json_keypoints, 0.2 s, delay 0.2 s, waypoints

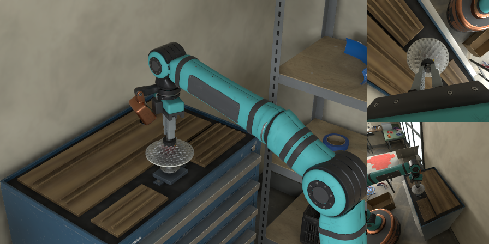R 644 -343 148, 0 0 -100, -63 77 0, 16. Camera 216 1048 1073, 23 -82 -52, -96 -26 -1
{"arm": {"points": [644.3, -343.5, 268.4, 655.8, -357.1, 148.4, 633.0, -329.2, 148.4]}}

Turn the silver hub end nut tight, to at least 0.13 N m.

{"arm": {"points": [643.6, -343.3, 268.1, 640.7, -352.5, 148.1, 647.1, -333.5, 148.2]}}
